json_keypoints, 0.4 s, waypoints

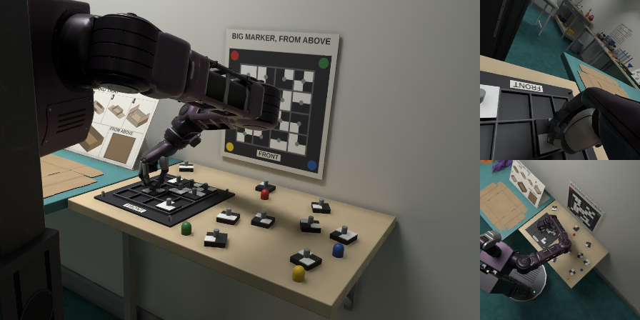R 426 -42 35, -3 1 -100, -49 87 2, 5, tips 13 29 105, 20 47 106, 5 47 105, -8 35 50, -18 34 45. Base. Camera -483 -465 404, 94 21 -28, 23 -97 6
{"arm": {"points": [429.4, -43.4, 155.2, 432.5, -53.2, 35.0, 420.3, -31.4, 35.5], "thumb": [13.1, 29.4, 104.6], "index": [19.9, 46.8, 105.9], "middle": [5.3, 47.0, 105.3], "ring": [-8.5, 34.9, 49.7], "little": [-18.0, 34.4, 45.4]}, "base": [0.0, 0.0, 0.000]}

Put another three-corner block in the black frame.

{"arm": {"points": [429.1, -43.7, 157.9, 434.6, -57.7, 37.6, 417.7, -27.5, 38.3], "thumb": [12.9, 23.5, 105.0], "index": [20.4, 52.4, 106.2], "middle": [5.4, 53.4, 105.6], "ring": [-8.9, 34.9, 50.1], "little": [-17.3, 33.8, 46.1]}, "base": [0.1, -0.1, 0.000]}
